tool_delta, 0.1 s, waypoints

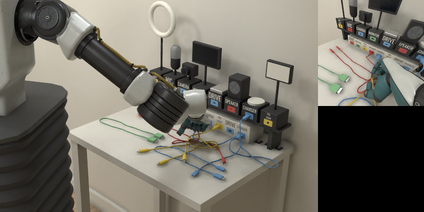R 91 763 1504, -35 90 25, 57 0 82, 14, tips 17 26 107, 18 67 108, 7 44 74, -10 40 66, -21 39 60. Base. Camera 809, 0 41 91, 100 -1 0

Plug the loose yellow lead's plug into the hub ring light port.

R493490496511500476501t500500500i500500500m500500500r500500500l500500500 B500499500
